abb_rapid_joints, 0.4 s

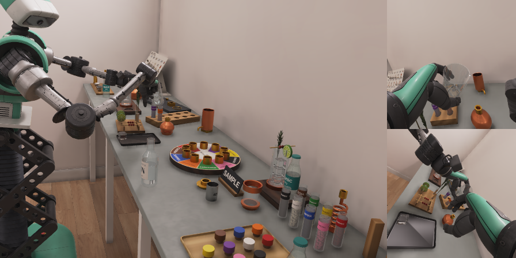R joints 52 38 -32 101 88 -70 -37, 530 -78 195, 14 31 -94, 26 91 33, 40, tips 15 19 125, 24 74 126, 6 75 125, -10 40 66, -21 39 59. L joints 76 35 -81 110 -6 -86 110, 615 68 201, 71 -11 -70, -66 -45 -60, 53, tips 16 -14 124, 23 -81 125, 7 -82 125, -10 -43 56, -22 -42 51. Torso joints 239. Base. Camera 140 -1578 568, 37 88 -30, 93 -36 7
T_ROB_R: MoveAbsJ [52.4,38.4,-31.6,100.5,88.5,-69.9,-36.6], vmax, fine, tool0;
T_ROB_R: g_MoveTo 40.3;
T_ROB_R: Set_thumb [14.8,19.1,124.5];
T_ROB_R: Set_index [24.1,74.1,125.8];
T_ROB_R: Set_middle [6.1,74.6,125.4];
T_ROB_R: Set_ring [-10.0,40.4,65.8];
T_ROB_R: Set_little [-21.1,39.3,59.3];
T_ROB_L: MoveAbsJ [75.6,34.7,-81.4,110.5,-6.5,-85.6,110.3], vmax, fine, tool0;
T_ROB_L: g_MoveTo 52.7;
T_ROB_L: Set_thumb [15.5,-13.9,124.4];
T_ROB_L: Set_index [23.0,-81.3,125.1];
T_ROB_L: Set_middle [6.7,-81.9,124.8];
T_ROB_L: Set_ring [-10.4,-43.0,55.5];
T_ROB_L: Set_little [-22.0,-42.0,50.5];
Set_torso [239.2];
Set_base [0.0,0.0,0.0];

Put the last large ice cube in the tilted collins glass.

T_ROB_R: MoveAbsJ [52.2,38.8,-41.9,105.5,83.7,-76.1,-37.0], vmax, fine, tool0;
T_ROB_R: g_MoveTo 40.4;
T_ROB_R: Set_thumb [14.9,18.5,124.6];
T_ROB_R: Set_index [24.1,74.0,125.8];
T_ROB_R: Set_little [-21.0,38.6,60.1];
T_ROB_L: MoveAbsJ [75.7,34.7,-81.3,110.7,-6.4,-85.7,110.1], vmax, fine, tool0;
T_ROB_L: g_MoveTo 38.0;
T_ROB_L: Set_thumb [17.7,-45.1,117.3];
T_ROB_L: Set_index [23.0,-67.3,124.1];
T_ROB_L: Set_middle [6.1,-66.4,121.0];
T_ROB_L: Set_ring [-10.6,-43.3,55.3];
T_ROB_L: Set_little [-21.6,-41.9,50.5];
Set_base [0.0,-0.2,0.0];
